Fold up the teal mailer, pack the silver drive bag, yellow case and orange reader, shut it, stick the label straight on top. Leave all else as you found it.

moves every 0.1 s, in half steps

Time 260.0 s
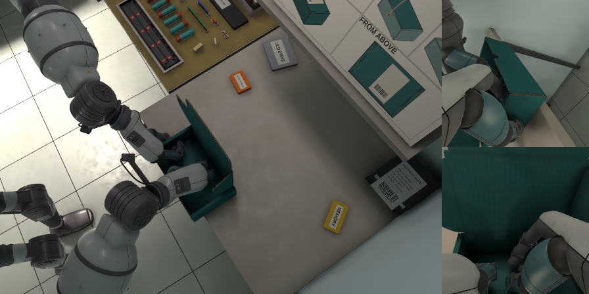C570 R466723313494590543599500515012t521542653i529574655m506575655e383712194 L451724333544582536446492584003t523448651i529424653m506425653e352653428

R502500500
R504500500
hold
hold
hold
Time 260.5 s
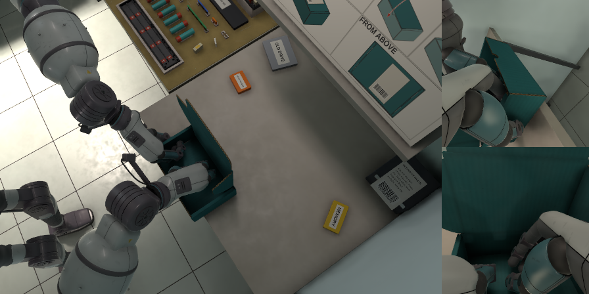C570 R467723313494590543599500515012t521542653i529574655m506574655e383712194 L451724333544582536446492584003t523448651i529424653m506425653e352653428

B504501500
B514506500
B528512500
R506506508 B540516500
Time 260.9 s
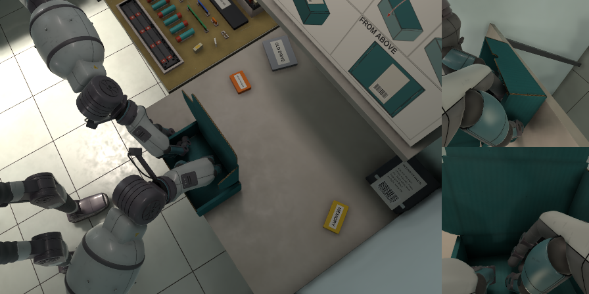C570 R472722318494590544599499515012t521542653i529574655m506574655e387712198 L457724338545582537446492584003t523448651i529424653m506425653e356653432

Lt501474488i501513496m500509497 B549519501
L504512504t501471486i501515494m500510496 B552521501
B548520500
B540516500
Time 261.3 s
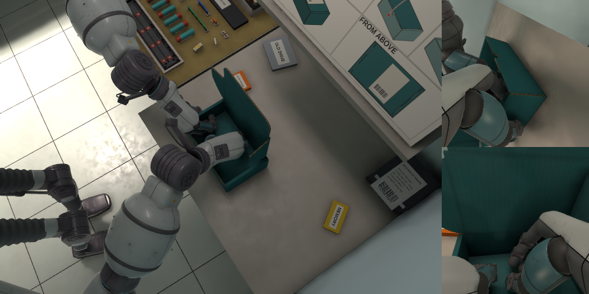C570 R489724333494590543599500515012t521542653i529574655m506574655e405712214 L473724353544582536446492584003t522448651i530424653m506425653e373653448

Li500515495 B528511500
B514506500
hold
hold
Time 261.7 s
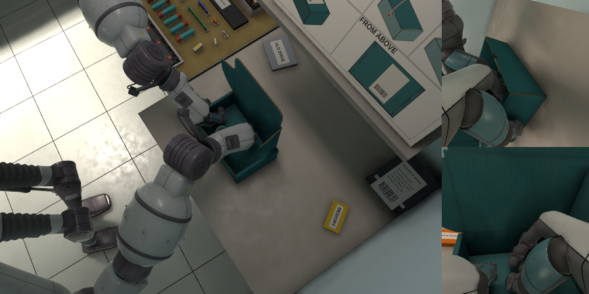C570 R495723339493590543599500515012t521542653i529574655m506574655e411712220 L479724359544582536446492584003t522448651i530424653m505425653e380653454

hold
hold
hold
hold
